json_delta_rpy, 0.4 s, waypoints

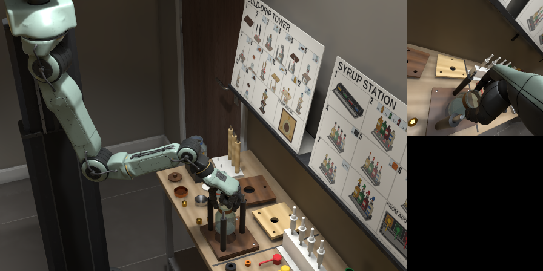R 368 494 165, 0 0 -100, 57 82 0, 29, tips 19 22 148, 20 86 150, 8 54 76, -14 51 67. Base. Camera 1899 -165 1520, -79 30 -54, 36 93 -1

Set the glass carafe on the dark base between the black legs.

{"arm": {"position": {"x": 1.4, "y": -0.2, "z": -15.8}, "rotation": {"roll": 0.0, "pitch": -0.4, "yaw": -0.4}, "grip": 0.12, "thumb": {"thumb_x": 1.1, "thumb_y": 9.7, "thumb_z": -0.8}, "index": {"index_x": 1.3, "index_y": -9.6, "index_z": -1.2}, "middle": {"middle_x": 0.2, "middle_y": -0.2, "middle_z": 0.5}, "ring": {"ring_x": 0.0, "ring_y": 0.0, "ring_z": -0.1}}, "base": {"forward": -0.1, "left": 0.0, "turn_left": 0.0}}
